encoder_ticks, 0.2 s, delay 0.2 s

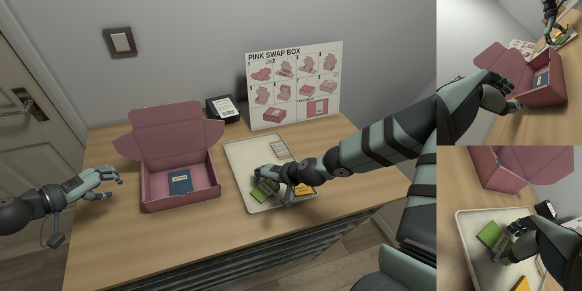R joints 132 40 -2 124 -9 16 -66, 435 -256 30, 0 0 -100, 88 47 -1, 61, tips 13 4 105, 17 78 106, 3 79 105, -11 79 102. L joints 119 72 37 119 -1 -10 -98, 479 178 138, 28 -41 -87, -51 71 -49, 28, tips 12 -19 105, 18 -60 105, 3 -60 105, -10 -60 102. Torso joints 767. Base. Head -14 49. Camera 130 -19 638, 64 -16 -75, -25 -97 0
3555,2509,2030,3457,1950,2232,1294,61,13,4,105,17,78,106,3,79,105,-11,79,102,3406,2863,2471,3399,2031,1933,932,28,12,-19,105,18,-60,105,3,-60,105,-10,-60,102,767,0,0,2048,1885,2602

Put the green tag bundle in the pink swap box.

3522,2511,2039,3444,1937,2244,1282,65,13,0,105,17,78,106,3,79,105,-11,79,102,3406,2863,2471,3399,2031,1933,932,28,12,-19,104,18,-59,105,3,-60,105,-10,-60,102,767,0,0,2048,1886,2602
